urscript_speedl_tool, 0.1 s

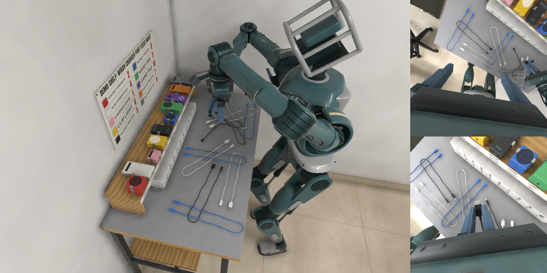R 24 840 1022, -39 86 -32, -65 -1 76, 15. L 42 596 735, 0 100 0, -8 0 100, 110. Base. Camera 1060, -1 71 71, 100 1 0

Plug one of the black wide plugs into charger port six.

speedl(in_tool([0.030, 0.033, 0.110, -0.51, 0.00, 0.87]), a=5) # right
rq_move(255) # right
speedl(in_tool([0.000, 0.000, 0.000, 0.00, 0.00, 0.00]), a=5) # left
rq_move(0) # left
set_base([0.000, 0.000, 0.00])
